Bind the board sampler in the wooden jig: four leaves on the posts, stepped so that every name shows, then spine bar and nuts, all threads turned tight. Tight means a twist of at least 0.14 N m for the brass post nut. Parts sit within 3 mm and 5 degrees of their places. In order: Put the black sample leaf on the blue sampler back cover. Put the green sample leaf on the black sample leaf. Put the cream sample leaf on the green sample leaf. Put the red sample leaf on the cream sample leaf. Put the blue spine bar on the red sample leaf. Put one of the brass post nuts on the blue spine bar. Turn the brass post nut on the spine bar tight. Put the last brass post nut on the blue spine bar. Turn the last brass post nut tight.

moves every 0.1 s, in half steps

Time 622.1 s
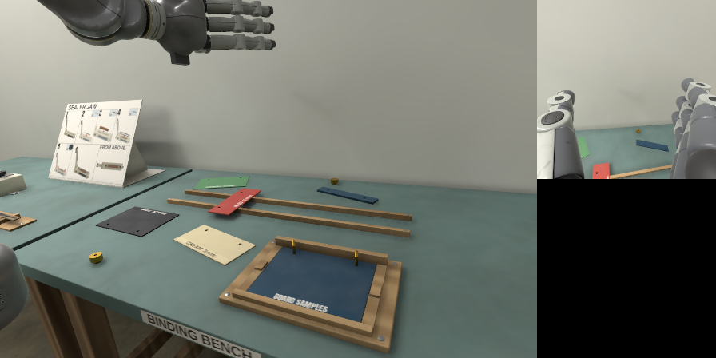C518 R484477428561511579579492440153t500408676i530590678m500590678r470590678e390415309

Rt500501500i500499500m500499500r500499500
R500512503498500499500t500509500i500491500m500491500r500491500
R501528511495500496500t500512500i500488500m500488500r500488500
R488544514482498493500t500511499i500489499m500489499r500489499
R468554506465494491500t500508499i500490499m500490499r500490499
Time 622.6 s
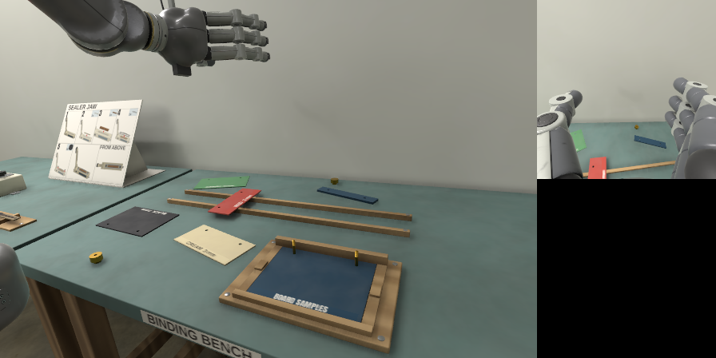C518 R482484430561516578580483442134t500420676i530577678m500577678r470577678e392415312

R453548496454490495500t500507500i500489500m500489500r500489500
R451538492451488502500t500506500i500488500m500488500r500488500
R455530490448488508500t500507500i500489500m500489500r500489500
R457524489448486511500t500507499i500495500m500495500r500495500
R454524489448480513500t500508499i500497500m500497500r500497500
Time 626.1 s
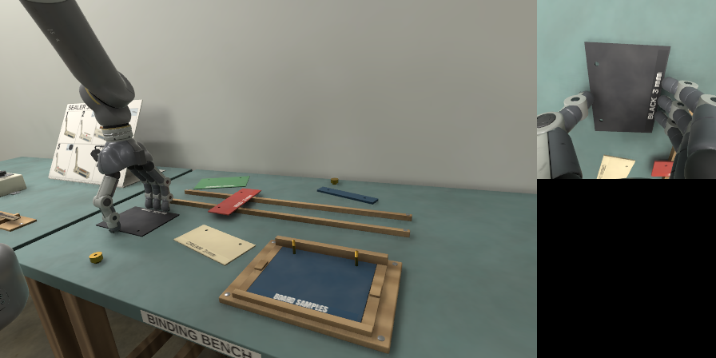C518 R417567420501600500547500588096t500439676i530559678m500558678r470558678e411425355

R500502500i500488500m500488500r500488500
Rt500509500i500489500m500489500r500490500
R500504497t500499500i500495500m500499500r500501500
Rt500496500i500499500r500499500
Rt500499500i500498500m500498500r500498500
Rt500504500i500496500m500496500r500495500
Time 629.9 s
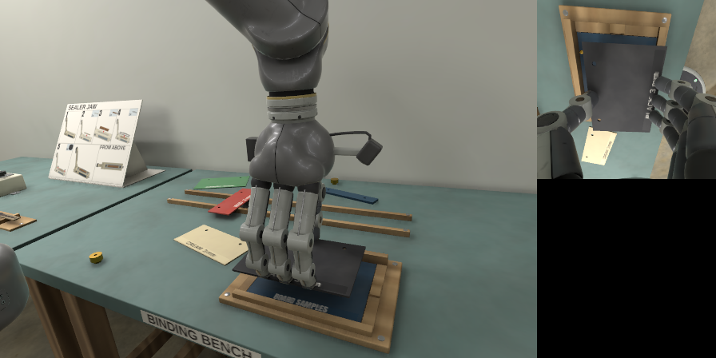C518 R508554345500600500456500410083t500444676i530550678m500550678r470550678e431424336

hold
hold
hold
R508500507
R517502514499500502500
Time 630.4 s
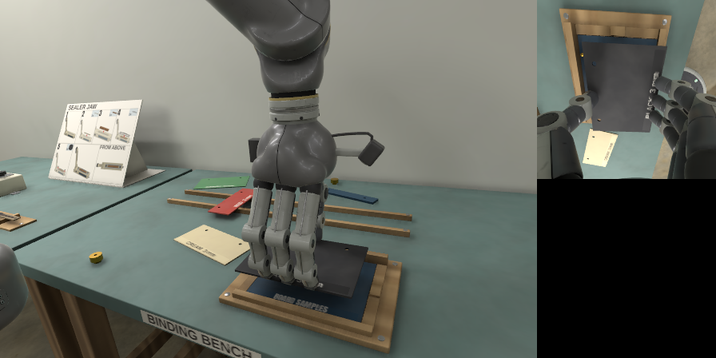C518 R510554346500600500456500410083t500444676i530550678m500550678r470550678e432424337

R520506517
R518506519
R515504513
R509506508
R505506504
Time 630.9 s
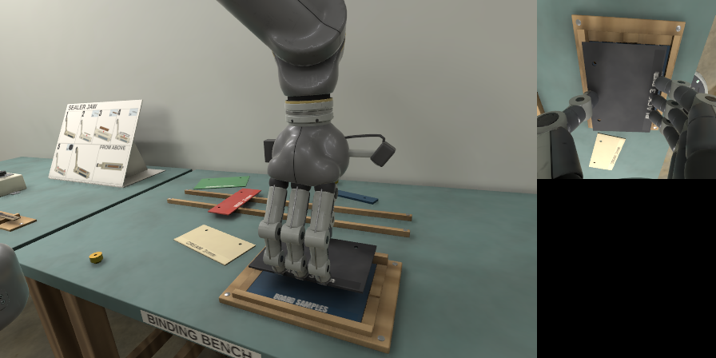C518 R514556350499600499456499410083t500444676i530550678m500550678r470550678e436427341

R502506501
R500506500
R500508500
R500510500
R500510500
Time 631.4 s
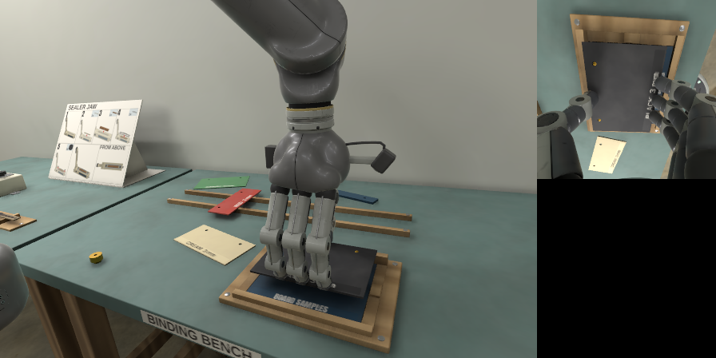C518 R514559350499600499456499410083t500444676i530550678m500550678r470550678e437428341

R500506500
hold
hold
R500502500
R498504499
R498504499
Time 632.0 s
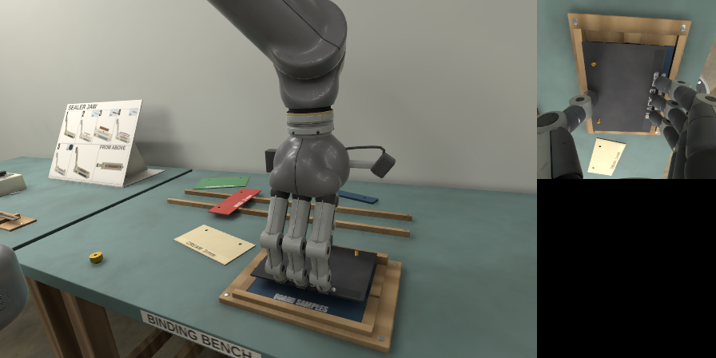C518 R514560350499600499456499410083t500444676i530550678m500550678r470550678e438428342

R500504500
R500502500t500503500i500499500m500499500r500499500
R498500499t500498500i500505500m500505500r500504500
R498496499t500495500i500508500m500508500r500508500
Ri500508500m500508500r500508500
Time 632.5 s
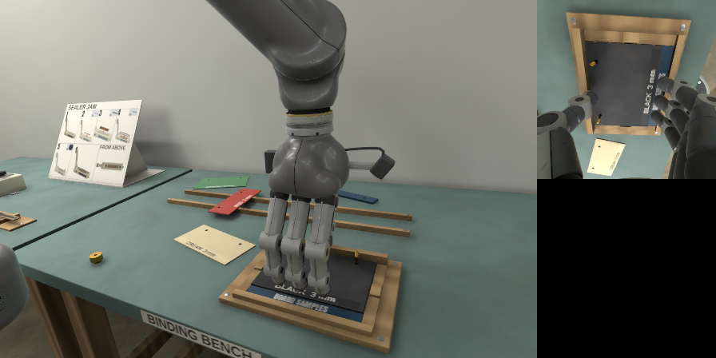C518 R514560349499600500456499410090t500442676i530555678m500555678r470555678e438428342

R500498500
hold
hold
R500494500
R500486500
R499472504500496500500
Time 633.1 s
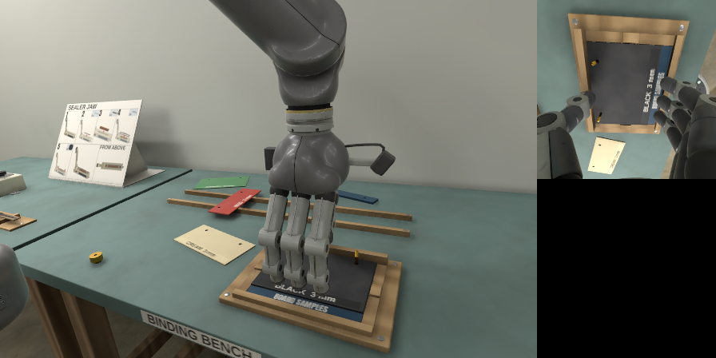C518 R514558349499600500456499410096t500440676i530558678m500558678r470558678e437428341

R494460513500490500500t500505500i500496500m500496500r500496500
R483454538501472496500i500495500m500495500
R472454563502452489500r500495500
R463460579504438480500t500502500i500499500m500499500r500499500
R462470583507432474500t500500499i500499500m500499500r500498500
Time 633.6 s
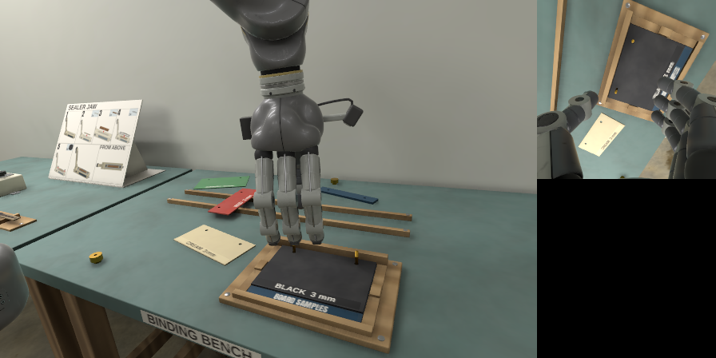C518 R508547362508600503489503401087t500444676i530554678m500554678r470554678e425422336

R460478585508432470500i500498500m500498500r500498500
R460484585509434465500t500505500i500496500m500496500r500496500
R459488584509436463500t500501500i500499500m500499500r500499500
R460490582507436461500r500501500
R460492585504434461500
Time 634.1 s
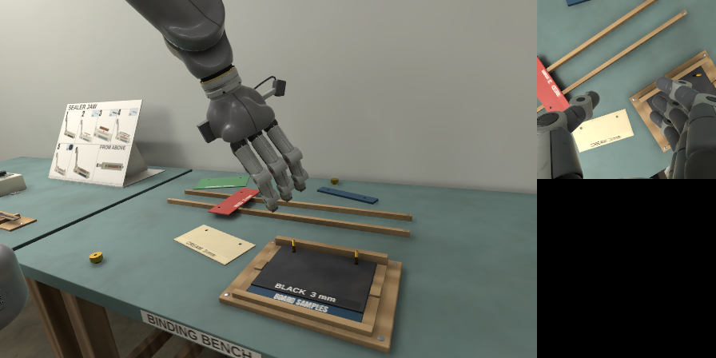C518 R498542386533592522553502415083t500446676i530552678m500552678r470552678e411417328

R459494589502434462500i500501500m500501500r500501500
R459496592498434466500
R458498596491432471500
R459502599484430473500
R456502602479430476500
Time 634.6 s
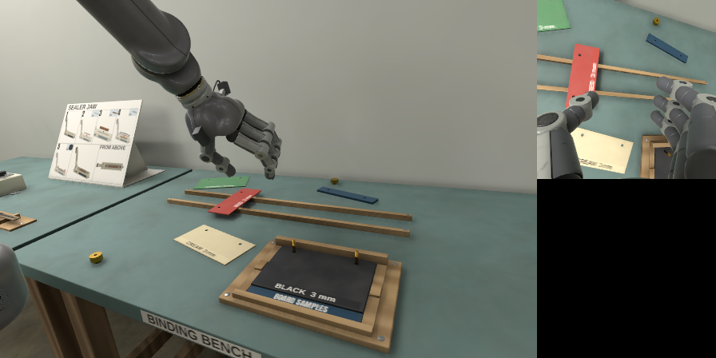C518 R487541413539582541591474466084t500445676i530553678m500553678r470553678e410417331

R457504601475432480500
R461504599473434485500
R464506596468434491500e549522548
R465508594463436494500
R467510593462436498500
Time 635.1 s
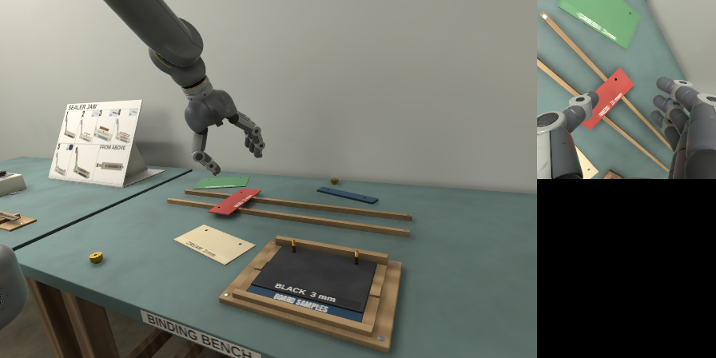C518 R476542440524590536586463536084t500445676i530553678m500553678r470553678e420423345

R465512592460436503500
R469514587462436504500
R468518586465436507500
R467524583471438506500
R467528583475440505500
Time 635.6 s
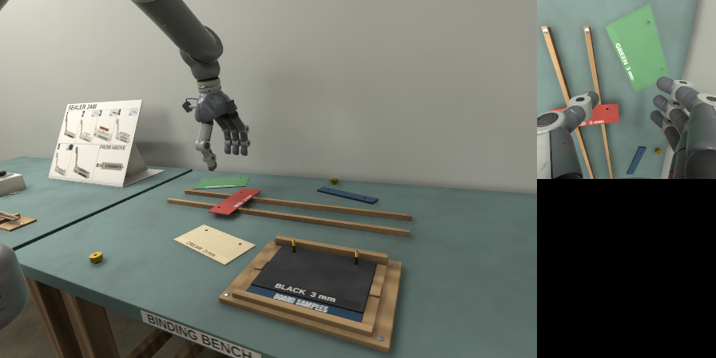C518 R467547462506599513551486585085t500445676i530553678m500553678r470553678e434441370

R470536577480442504500
R472546569487448502500
R481546550493462502500
R490538526499480502500
R498524509503492500500
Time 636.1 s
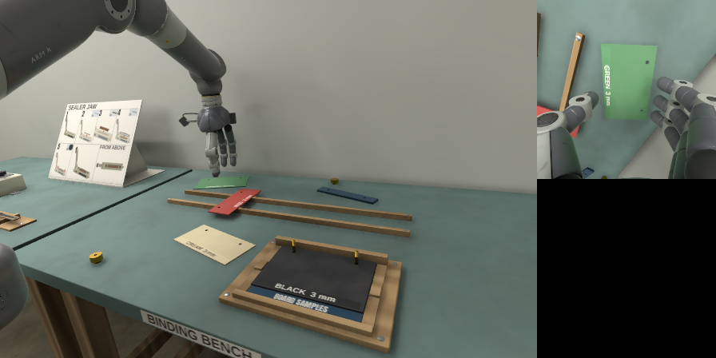C518 R459559479500600499507501600084t500445676i530553678m500553678r470553678e436462388

R500508503
hold
R500500500
hold
R501508498
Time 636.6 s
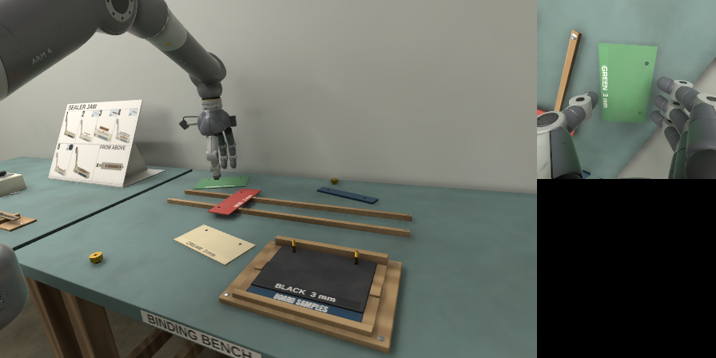C518 R459560480500600500506500600084t500445676i530553678m500553678r470553678e436462388

R500520500500502500500
R502528501
R500528500
R501524498
R501516498t500501500i500499500m500499500r500499500
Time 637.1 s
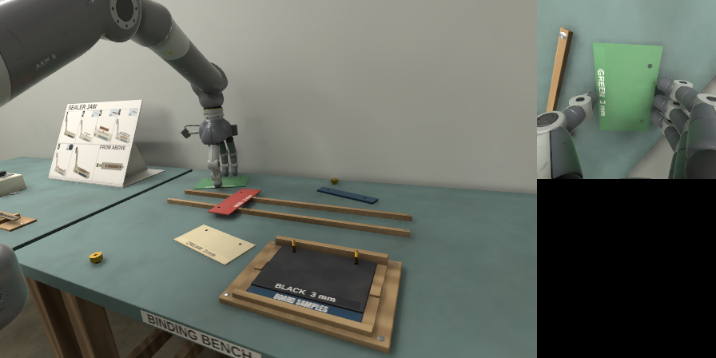C518 R460567480500600500506500600084t500445676i530553678m500553678r470553678e437465389

R500508500t500509500i500491500m500491500r500491500
R500504500t500512500i500488500m500488500r500488500
Rt500512500i500488500m500488500r500488500
Rt500501500i500499500m500499500r500499500
Rt500505500i500498500m500498500r500499500
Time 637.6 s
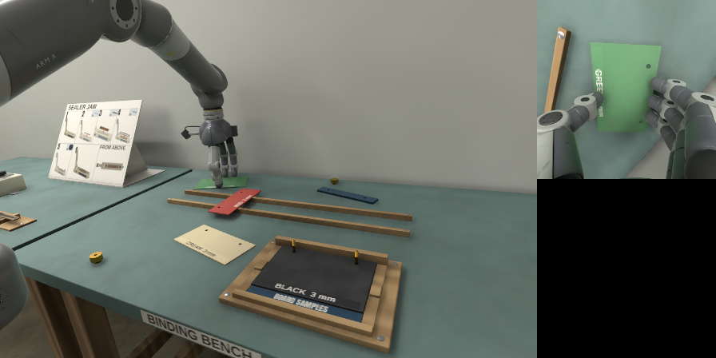C518 R460567480500600501506499600067t500454676i530544678m500544678r470544678e437465389

Rt500508499i500497499m500497499r500498499
Rt500510498i500496499m500496499r500496499
hold
Rt500510499
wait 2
R500498500
R500490500
R500472500
R502456494
R512448471500502500500
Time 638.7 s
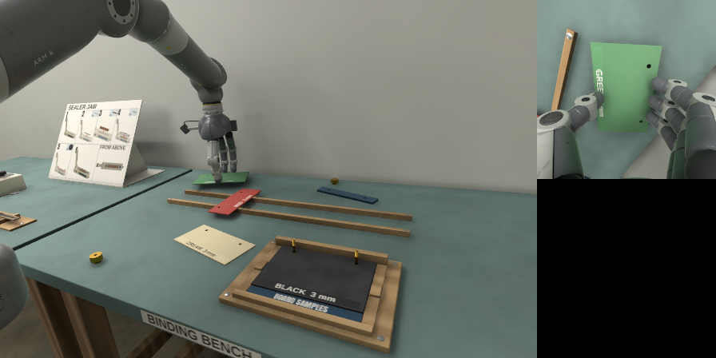C518 R460562479500600500506500600067t500454676i530544678m500544678r470544678e437462388

R525446444500506500500e512444450
R537454415500508500500
R541466398499508502500
R544476389499510502500
R545482388497510500500
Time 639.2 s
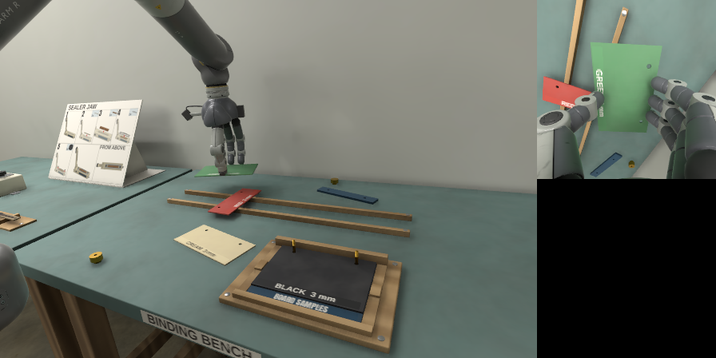C518 R468551459500600501513499599067t500454676i530544678m500544678r470544678e439444369

R545486388497510500500
R545488388499510502500
R548490388499508502500
R546492389497510500500
R545496388497510500500
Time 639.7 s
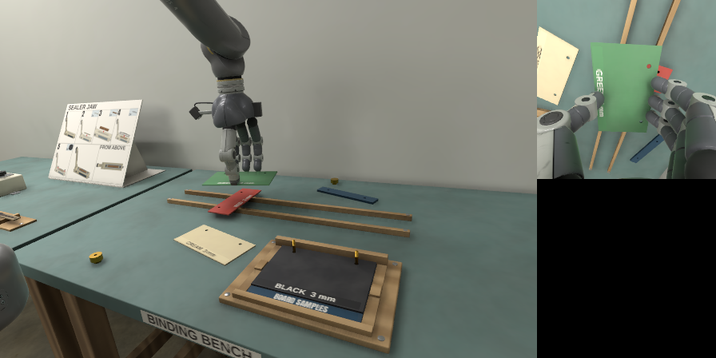C518 R482548425500600501523499597067t500454676i530544678m500544678r470544678e438431350

R545496388499510502500
R546498389499510502500
R546500389497510500500
R545500388498510499500e495484451
R545500388500510500500
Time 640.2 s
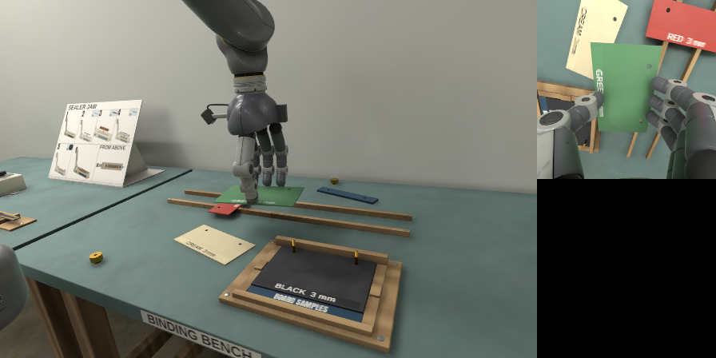C518 R495548393500600500532500595067t500454676i530544678m500544678r470544678e435425335

R546504386499510502500
R545508391499510502500
R545508391498510499500
R545510391498508499500
R539516401499508502500
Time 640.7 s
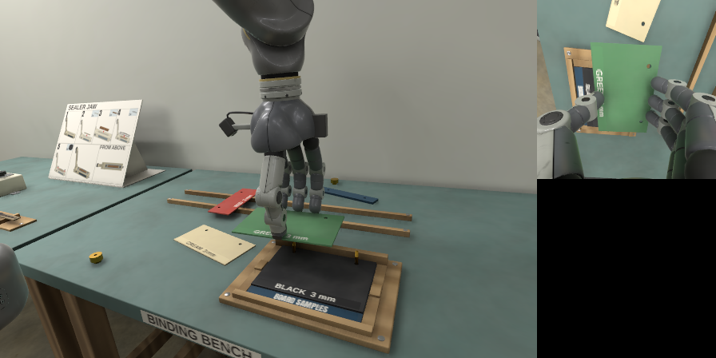C518 R508549362500600501540499592067t500454676i530544678m500544678r470544678e435424325

R533518420499508502500
R523518446
R513518466498502499500
R505512486498502499500
hold
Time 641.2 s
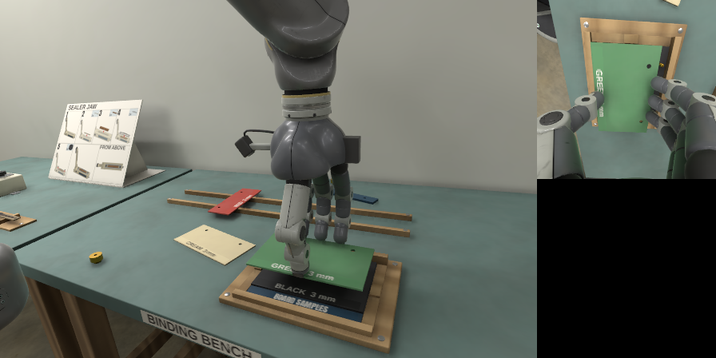C518 R513554348499600500544500590067t500454676i530544678m500544678r470544678e439425321

hold
hold
R506502508
R510504516500500497500
R510504522
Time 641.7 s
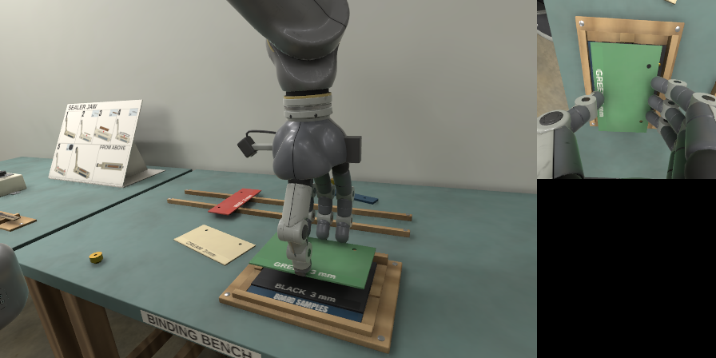C518 R514555350500600500544500590067t500454676i530544678m500544678r470544678e440426322

R508504521
R508506515
R508506509
R503506505
R500506503
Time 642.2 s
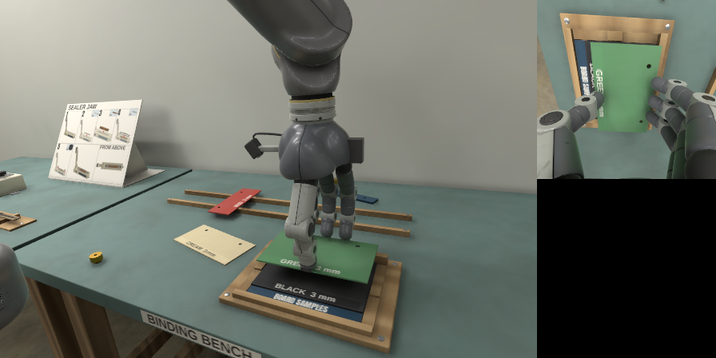C518 R516556354501600500544500590067t500454676i530544678m500544678r470544678e443427324

R500506500
R500506500
R500510500
R500512500
R500510500
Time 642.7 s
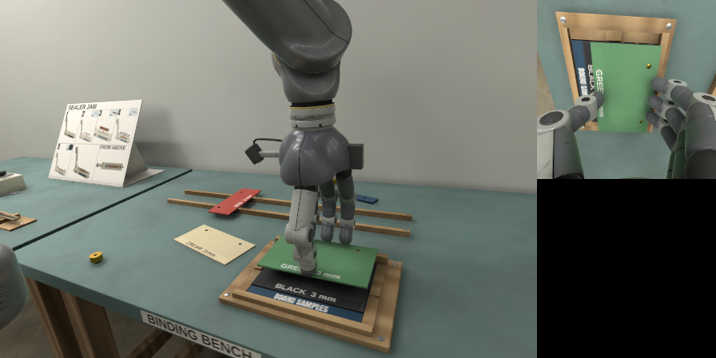C518 R516559354501600500544500590067t500454676i530544678m500544678r470544678e444428324

hold
hold
R500502500
R498506499
hold
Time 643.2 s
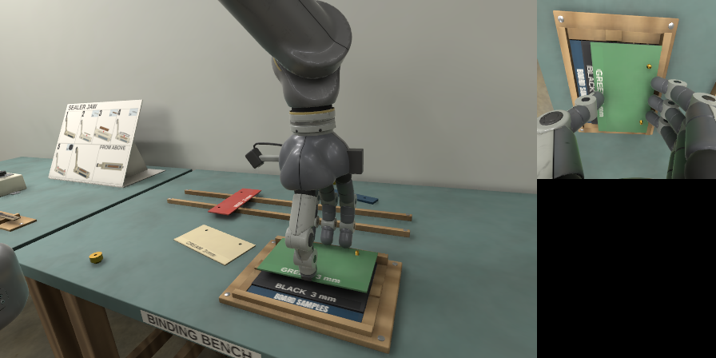C518 R516560354501600500544500590067t500454676i530544678m500544678r470544678e445428324

R500502500r500496500
R500500500t500506499i500498500m500498500r500499500
R498500499t500499499i500503500m500503500r500503500
R498498499t500494500i500506500m500506500r500506500
Rt500493500i500506500m500506500r500506500
R500498500
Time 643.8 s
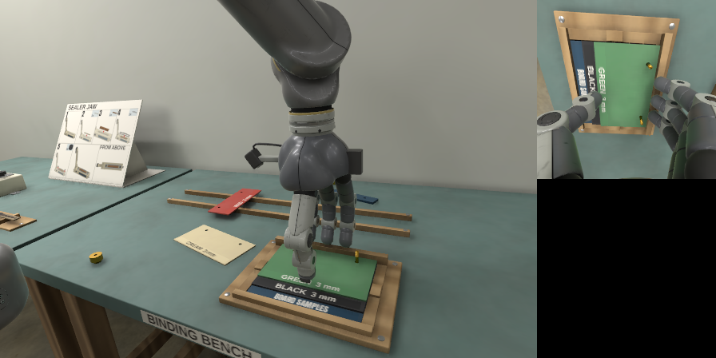C518 R516560354501600500544500590077t500449676i530549678m500549678r470549678e444428324

hold
hold
hold
R500494500
R500486500
R497472500
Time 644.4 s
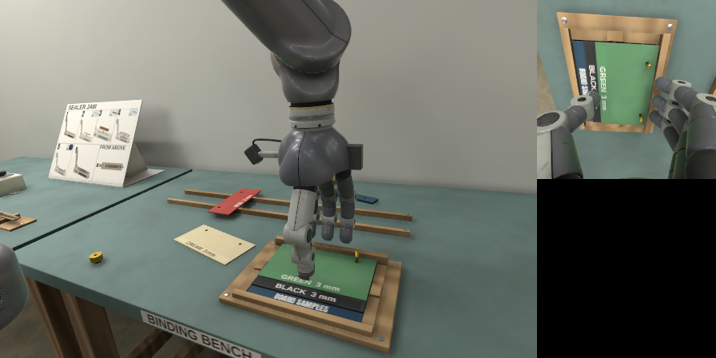C518 R516557354501600500544500590080t500448676i530550678m500550678r470550678e444428324

R492458503501502498500t500504500i500496500m500496500r500496500
R473446516506504487500t500505500i500495500m500495500r500495500
R454444529511506475500t500505500i500495500m500495500r500495500
R444456534516508463500i500499500m500499500r500499500
R445474532523508456500t500506500i500497500m500497500r500497500
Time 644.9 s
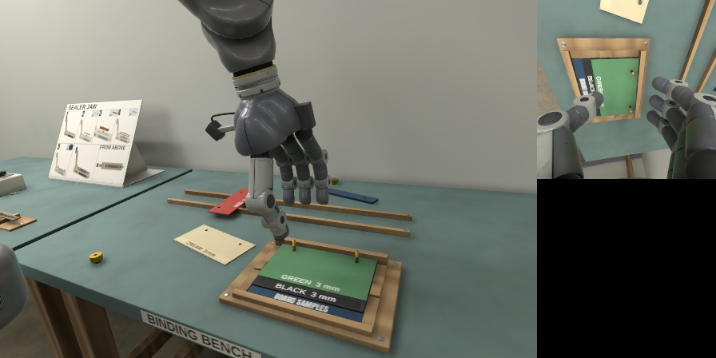C518 R506545360524597509547480586071t500452676i530546678m500546678r470546678e422418322

R439484534526508461500t500502500i500499500m500499500r500499500
R421488548524508476500t500500501
R411496560518510495500t500498500
R409506564510510516500t500499500
R418518564498510533500
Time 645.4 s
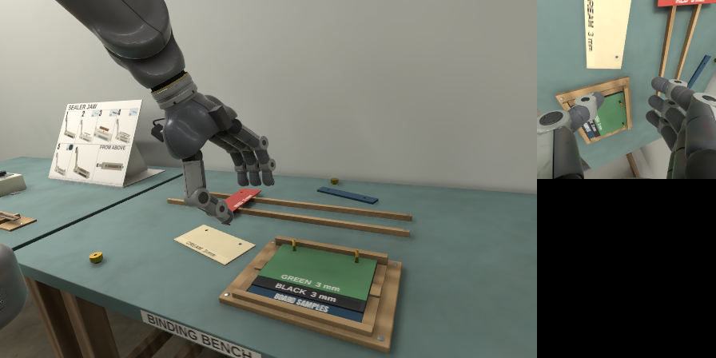C518 R484543375532592521553464577069t500453676i530545678m500545678r470545678e399415319

R432528557482510545500
R445536548471508552500
R456550538474508541500
R464560532482506527500e593526539
R476552519e564522527
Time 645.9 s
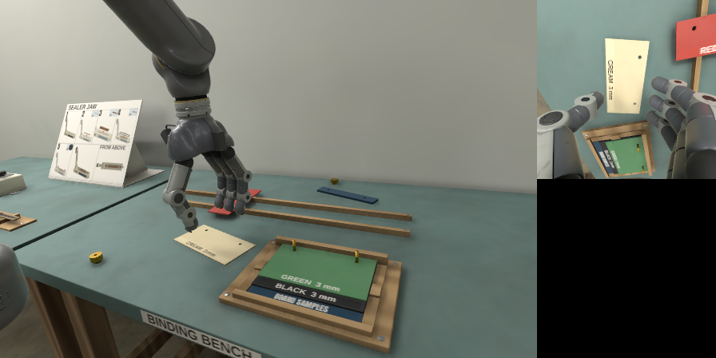C518 R469556386501600500565499576069t500453676i530545678m500545678r470545678e421419329

R491538508497502503500
R496518502
hold
R501500498
hold
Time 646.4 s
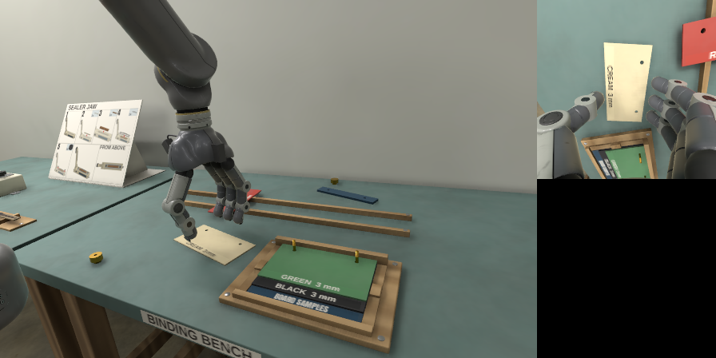C518 R469560386500600500566500576069t500453676i530545678m500545678r470545678e426421331

R500502500
R502512501
R502524501502498501500
R502530501
R501526498500500500500
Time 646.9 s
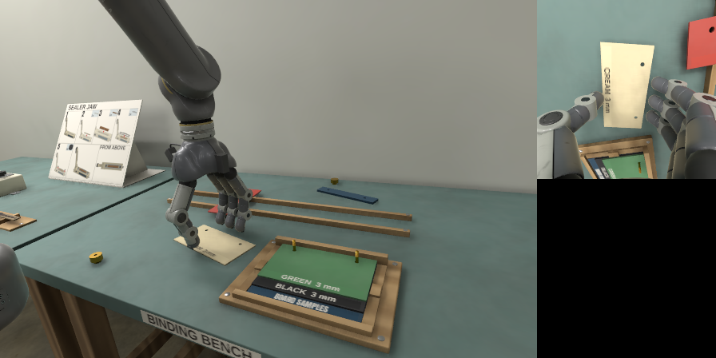C518 R469564386500600500565500576069t500453676i530545678m500545678r470545678e429422333

R498520499
R500512500t500504500i500496500m500496500r500496500
R500506500t500512500i500488500m500488500r500488500
Rt500512500m500488500r500488500
Rt500512500i500488500m500488500r500488500
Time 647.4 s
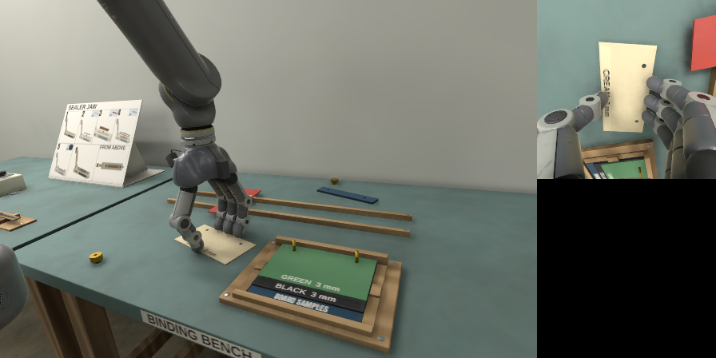C518 R469567387500600500565500576051t500462676i530536678m500536678r470536678e431423334

R498506499t500503499i500499500m500499500r500499500
Rt500505498i500499499m500499499r500499499
Rt500509497i500497499m500497499r500497499
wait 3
R498498499
R498490499
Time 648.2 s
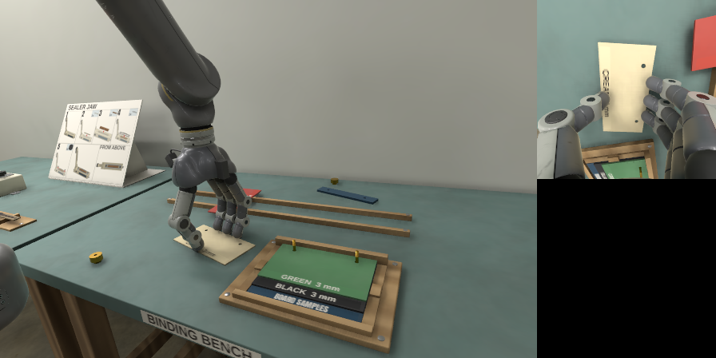C518 R469567386500600500565500576051t500462675i530537678m500537678r470537678e431423334

R500474500
R504456498
R520442486500496500500
R540436469500494500500
R566446449499490502500
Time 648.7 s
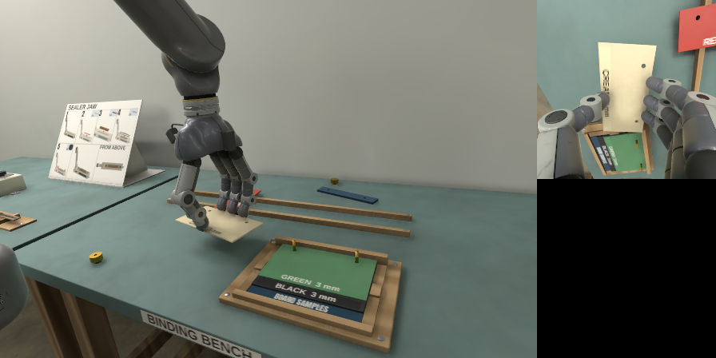C518 R475553381500600501562499578051t500462675i530537678m500537678r470537678e423420328

R583464435499486502500
R593480427500486500500
R594488426500486500500
R593496427498486499500
R592506429498486499500e551518478
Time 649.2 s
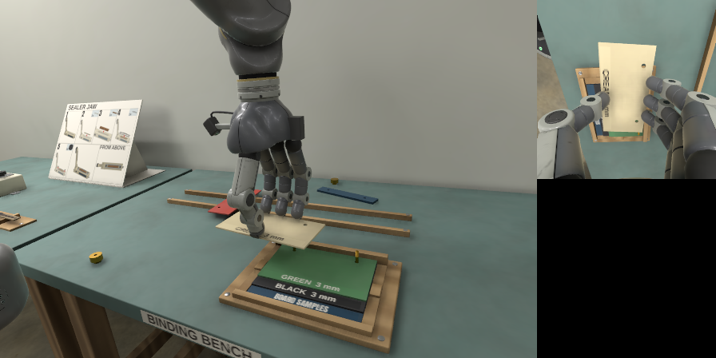C518 R501549361500600501551500586051t500462675i530537678m500537678r470537678e430421323

R581512435498488499500e552520477
R567518444498490499500
R543522466498492499500
R524522481
R509514492
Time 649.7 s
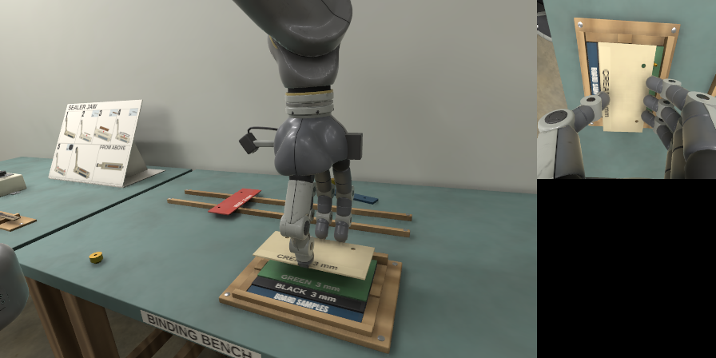C518 R514554350499600500544500590051t500462675i530537678m500537678r470537678e442426318

hold
hold
hold
R503502508501498498500
R508504515503498497500
